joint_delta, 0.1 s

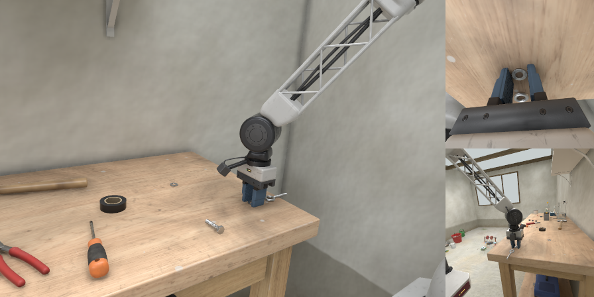R joints -33 -7 30 120 0 37 122, 480 297 892, 0 0 -100, 100 1 0, 27. Camera -131 893 1275, 76 -59 -28, -59 -80 8

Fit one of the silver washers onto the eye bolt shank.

R500501500500500500499473
